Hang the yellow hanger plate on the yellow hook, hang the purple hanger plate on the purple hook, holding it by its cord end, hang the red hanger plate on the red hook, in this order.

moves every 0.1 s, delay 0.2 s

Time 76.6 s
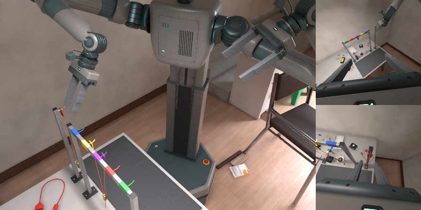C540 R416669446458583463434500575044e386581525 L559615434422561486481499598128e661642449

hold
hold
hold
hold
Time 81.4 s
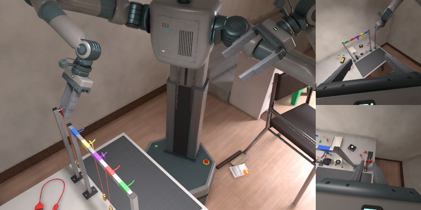C540 R410673441458583463434499575034e385585524 L559615434422561486481499598128e661642449

hold
hold
hold
hold
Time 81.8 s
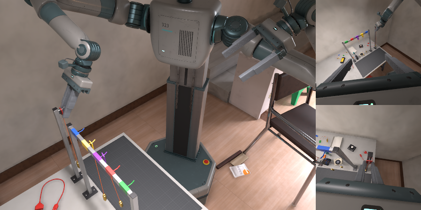C540 R409673441458583463434499575019e385585524 L559615434422561486481499598128e661642449

hold
R501498503503500496500
R502498504506500492500
R504497505508500488500e497498507
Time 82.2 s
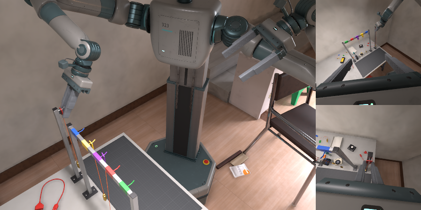C540 R409673441458583464434499575019e385585524 L559615434422561486481499598128e661642449

R505496506509500487500
R506496507509500488500
R507496508508500490500
R507495507506500493500
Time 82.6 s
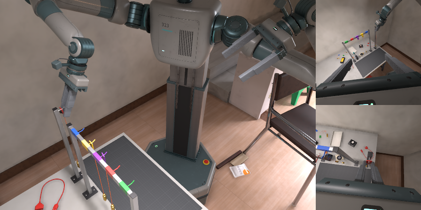C540 R411673442469591472434501575019e384584526 L559615434422561486481499598128e661642449

R507495507504500496500
R507494507503500497500
R508493509
R512490512
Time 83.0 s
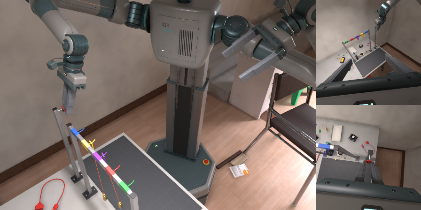C540 R413671444475594477434500575019e383584527 L559615434422561486481499598128e661642449

R517487515
R522487509
R525489500
R528491490e518489477
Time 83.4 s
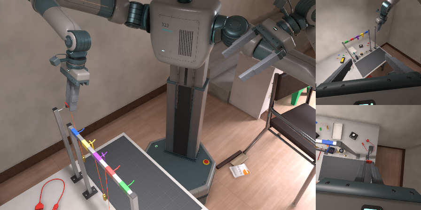C540 R418668447475594478434501575019e384582528 L559615434422561486481499598128e661642449

R530493484e521489473
R535490484e524488471
R541487485e527487469
R546487478e533488463
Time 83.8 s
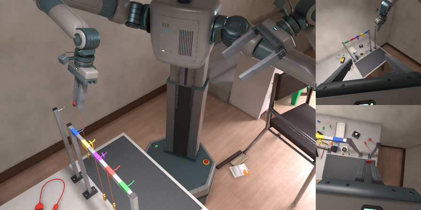C540 R426666443475594478434500575019e390578520 L559615434422561486481499598128e661642449

R549490467e540491455
R550495457500499499500e545497449
R550498450
R549499448
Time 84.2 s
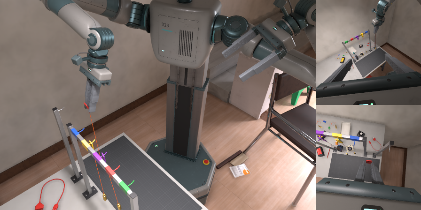C540 R441663434475594478434500575019e401574508 L559615434422561486481499598128e661642449

R549499448
R548498449
R548498449e555511455
R548499448
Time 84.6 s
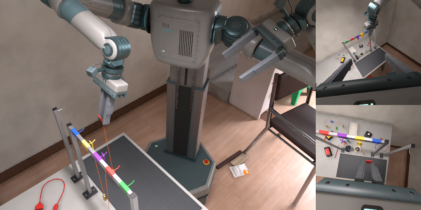C540 R456663418476595479434500575019e416577493 L559615434422561486481499598128e660642449

R546500447
R536505447
R524508449
R517509455
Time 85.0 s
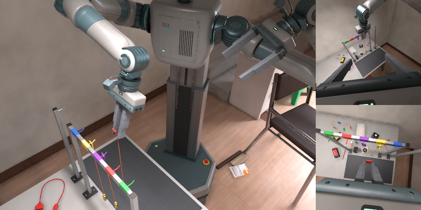C540 R470663401476595479433500575019e433581480 L559615434422561486481499598128e661642449

R515507461
R515504467
R514504471
R505506474
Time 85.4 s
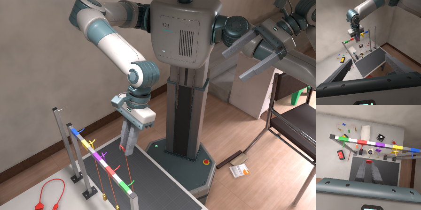C540 R475666387476595479433500575019e444589472 L559615434422561486481499598128e660642449

R495510477
R490509484
hold
hold
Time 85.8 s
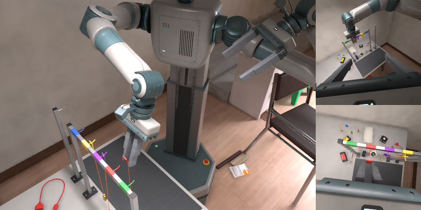C540 R476668379476595478433500575019e450594469 L559615434422561486481499598128e660642449

hold
hold
hold
hold
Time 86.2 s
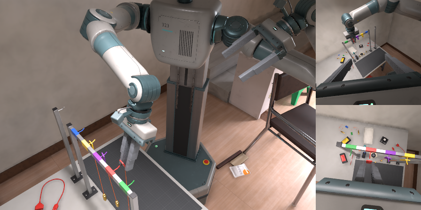C540 R475669378476595478433501574019e450595468 L559615434422561486481499598128e660642449

hold
R498499502
hold
hold
